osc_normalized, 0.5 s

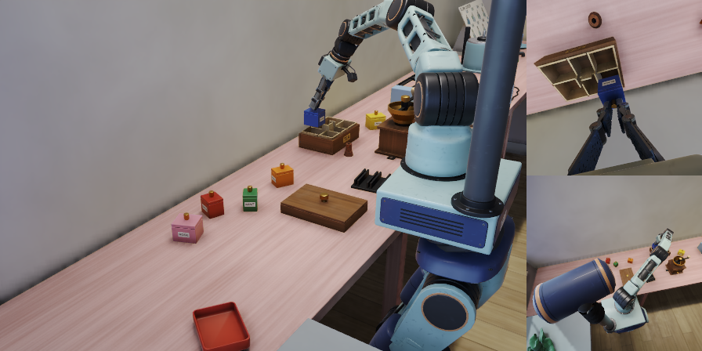R 585 -532 936, 45 -3 -89, 6 100 -1, 12. Base. Camera -217 1052 1504, 49 -76 -43, -85 -53 -3

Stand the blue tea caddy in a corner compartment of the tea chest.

[-0.006, -0.007, -0.157, 0.011, -0.008, -0.014, 1.00, 0.000, 0.000, 0.000]
